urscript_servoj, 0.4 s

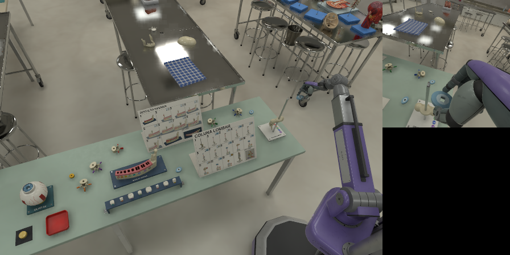R joints 50 110 135 30 -81 -7, 561 -418 389, 20 37 -91, 85 -53 -3, 13, tips 15 21 122, 15 65 123, 7 33 78, -8 30 70, -18 31 63. Torso joints 606. Base. Camera 322 877 1390, 42 -49 -76, -74 -68 3
servoj([0.8753, 1.9234, 0.135, 0.5240, -1.4070, -0.1137])
rq_move(218)
set_thumb([0.015, 0.021, 0.122])
set_index([0.015, 0.065, 0.123])
set_middle([0.007, 0.033, 0.078])
set_ring([-0.008, 0.030, 0.070])
set_little([-0.018, 0.031, 0.063])
set_torso([0.606])
set_base([0.000, 0.000, 0.0000])

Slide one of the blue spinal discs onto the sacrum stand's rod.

rq_move(254)
set_thumb([0.015, 0.026, 0.121])
set_index([0.016, 0.061, 0.122])
set_ring([-0.008, 0.030, 0.069])
set_little([-0.017, 0.031, 0.063])
set_base([0.005, -0.064, 0.0643])
